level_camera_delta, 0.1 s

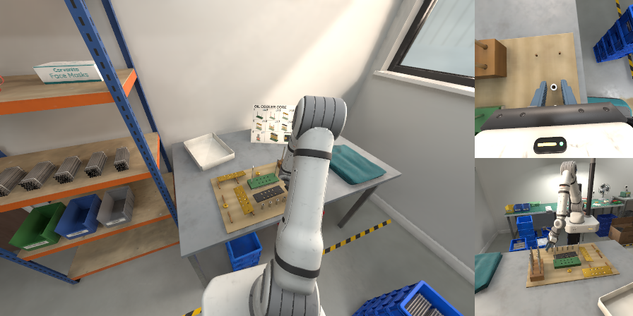R 327 688 535, 47 86 18, 35 0 -94, 28. Base. Camera 1559, 0 64 77, 100 0 0

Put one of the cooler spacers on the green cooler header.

R500511500500500500500 B500500500
